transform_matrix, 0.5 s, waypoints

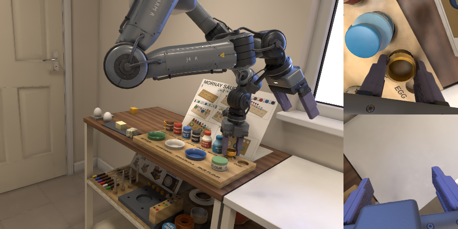R 372 -262 294, 61 -4 -79, 5 -100 9, 94. L 319 -10 51, 0 0 -100, 99 -15 0, 42. Base. Camera -137 -888 453, 22 94 -27, 98 -20 9
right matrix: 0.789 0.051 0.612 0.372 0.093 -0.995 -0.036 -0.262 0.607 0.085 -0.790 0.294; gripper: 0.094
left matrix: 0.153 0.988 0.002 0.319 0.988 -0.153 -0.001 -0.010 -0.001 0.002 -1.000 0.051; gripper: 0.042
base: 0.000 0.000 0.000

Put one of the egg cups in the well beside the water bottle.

left matrix: 0.151 0.988 0.002 0.319 0.988 -0.151 -0.002 -0.010 -0.002 0.002 -1.000 0.050; gripper: 0.053
